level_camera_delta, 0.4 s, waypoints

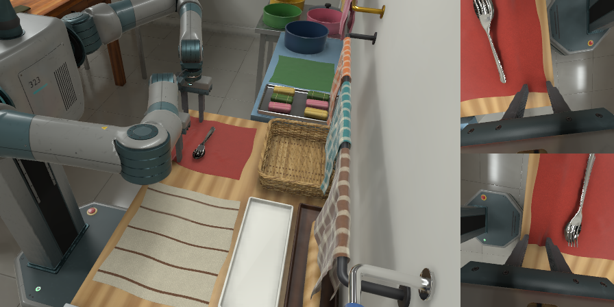R -168 779 854, 0 100 0, 97 0 -25, 44. L -111 780 1070, 0 100 0, -97 0 25, 46. Base. Camera 1616, 2 67 75, 100 -3 0

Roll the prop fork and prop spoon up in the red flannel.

R502506499 L502506499 B500500500
